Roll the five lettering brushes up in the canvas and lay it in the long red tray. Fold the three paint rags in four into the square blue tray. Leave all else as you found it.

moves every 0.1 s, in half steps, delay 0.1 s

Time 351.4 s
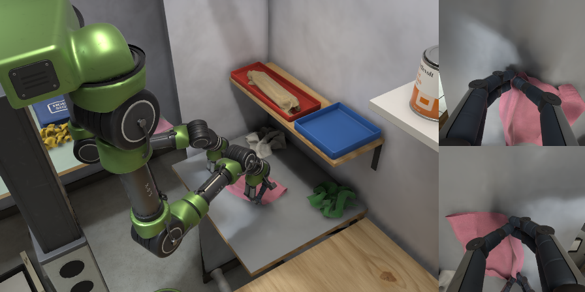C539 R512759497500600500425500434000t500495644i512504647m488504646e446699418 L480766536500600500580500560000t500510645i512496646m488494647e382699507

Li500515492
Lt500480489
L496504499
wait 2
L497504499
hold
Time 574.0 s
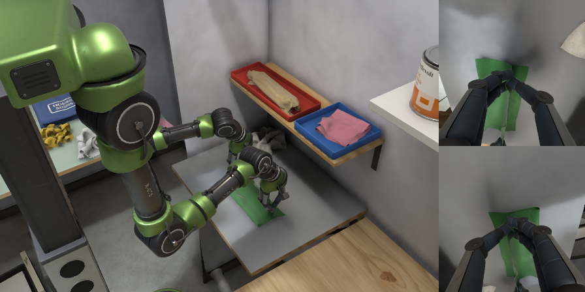C539 R523757485494600497411493455000t500492646i512500646m488501647e448699419 L499757533494600496586507551000t500500645i512493648m488492648e402698511

R512526509 L511526507501498504500
R512526509497500503500 L511526507
R509526507 L511526507
R507522508 L508524506
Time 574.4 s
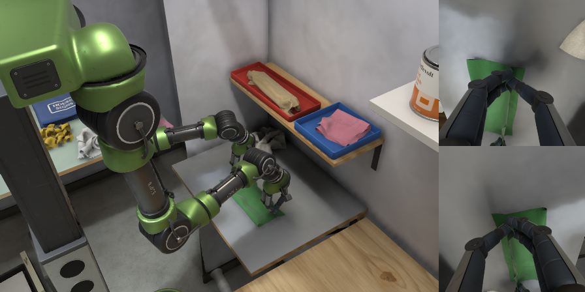C539 R525761487493600496411492455000t500492646i512500646m488501647e451699421 L501761534493600496585508551000t500500645i512493648m488492648e405698512

R505518507 L506520504501500502500
R501514504 L503512503
hold
hold
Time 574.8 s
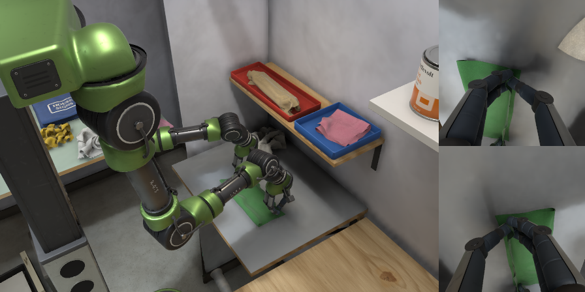C539 R527763488493600496411492455000t500492645i512500646m488501647e453699423 L503763535493600496585508551000t500500645i512493648m488492648e407697512

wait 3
Rm500487493 Lt500486492i500517492m500516493
Rt500509495i500496497m500495496 Lt500494496i500509495m500509495
Rt500495499i500511500m500510499 Lt500510500i500495498m500496498
Rt500485500i500517500m500520500 Lt500521501i500486499m500487499
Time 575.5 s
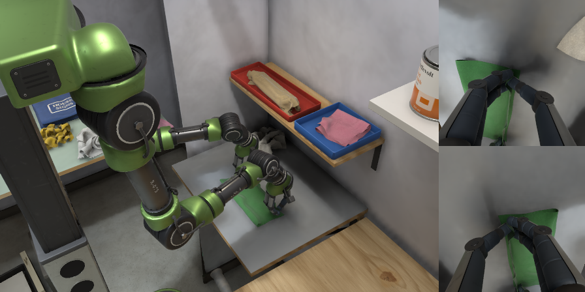C539 R527764488492600496411491455000t500490645i512505646m488506646e453699423 L503764536493600496585508551000t500505644i512491647m488490646e407697512

Rt500483501i500521501m500521501 Lt500523501i500484499m500485499
R496500499498500501500t500488501m500514501 L497502497m500489500
Rt500496500i500508500m500506500 Lt500506500i500494500
Ri500503500 Li500498500
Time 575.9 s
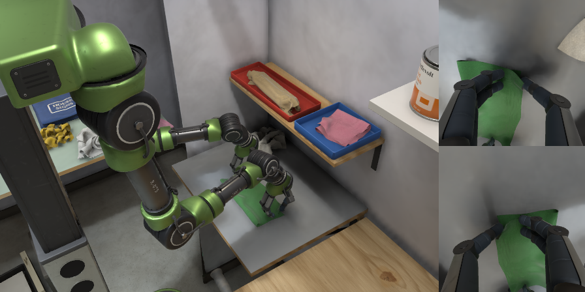C539 R527764488492600495411491455029t500476646i512522647m488522647e453699423 L503764535492600496585509551029t500524645i512478646m488478646e407697512

hold
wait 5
R498488501 L497488499
R498476501500502500500 L498476501
R498460501500504500500 L494460502
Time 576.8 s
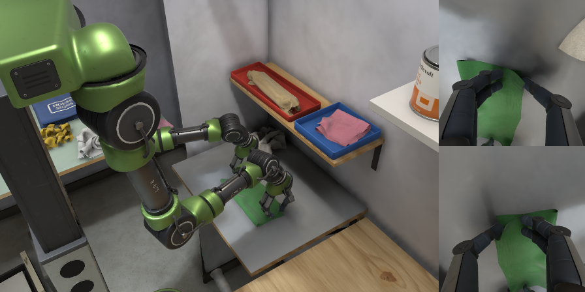C539 R527763488492600495411490455029t500477645i512522647m488523647e453699423 L503763535492600496585509552029t500524645i512477646m488477646e407697512

R496450501501510497500 L491452505
R489450504502520495500 L482450508501500497500
R481458507502532493500 L474452511502500495500
R475468509504540492500 L465456514504500492500
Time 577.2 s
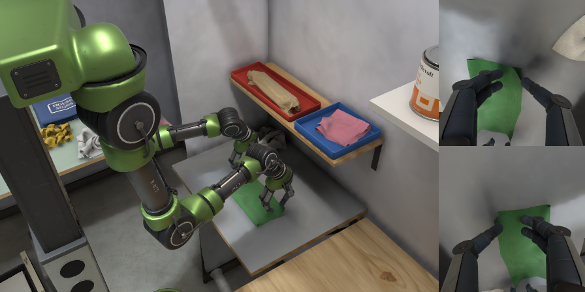C539 R526756488493600496408492461029t500477645i512522647m488523647e452699422 L501756536493600496585508552029t500524645i512477646m488477646e404698512

R474476511504544492500 L459460516504500492500
R474480511504544492500 L458464519504500492500
R476484510502540493500 L460468518504500492500
R480486509502534493500 L467474514
